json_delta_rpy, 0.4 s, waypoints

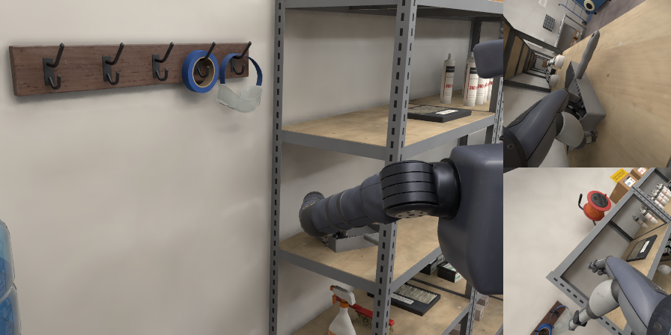R 336 -98 742, 30 95 9, 93 -31 17, 96, tips 15 -12 123, 21 106 124, 4 106 125, -13 107 122, -28 104 102. L 726 217 27, 40 8 -91, -30 95 -5, 33, tips 15 -23 124, 21 -71 126, 4 -71 126, -13 -71 121, -28 -73 110. Camera -882 602 730, 96 -6 -26, -6 -100 1

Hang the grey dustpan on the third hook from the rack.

{"right": {"position": {"x": -0.4, "y": 0.6, "z": 0.1}}, "left": {"position": {"x": 0.3, "y": -0.2, "z": -1.1}, "grip": 0.24, "thumb": {"thumb_x": 0.0, "thumb_y": -5.0, "thumb_z": 0.0}, "index": {"index_x": 0.0, "index_y": 6.0, "index_z": 0.0}, "middle": {"middle_x": 0.0, "middle_y": 6.0, "middle_z": 0.0}, "ring": {"ring_x": 0.0, "ring_y": 4.0, "ring_z": 0.0}, "little": {"little_x": 0.0, "little_y": 4.0, "little_z": 0.0}}}
